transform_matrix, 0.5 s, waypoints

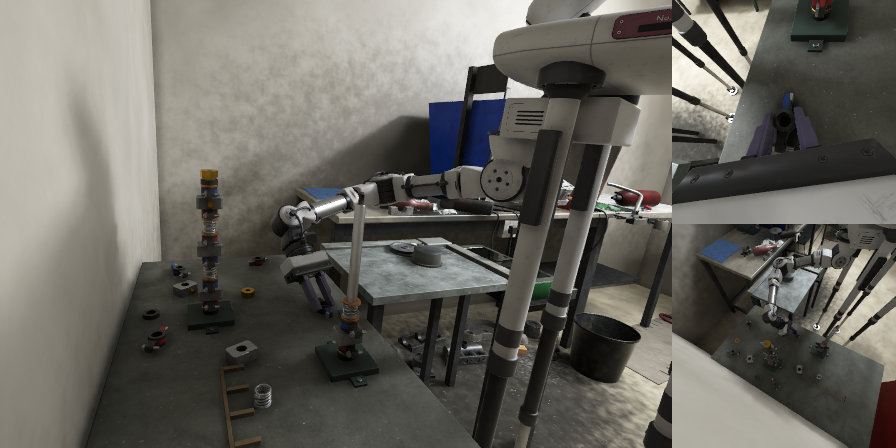R 444 386 779, -71 0 -70, 0 100 0, 28. Base. Camera -127 906 1167, 70 -67 -25, -67 -74 8
matrix: -0.704 0.001 -0.710 0.444 0.001 1.000 0.000 0.386 0.710 0.000 -0.704 0.779; gripper: 0.028
base: 0.000 0.000 0.000

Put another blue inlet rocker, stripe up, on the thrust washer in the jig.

matrix: -0.702 0.110 -0.704 0.446 0.078 0.994 0.078 0.386 0.708 0.000 -0.706 0.842; gripper: 0.000
base: 0.000 0.000 0.001
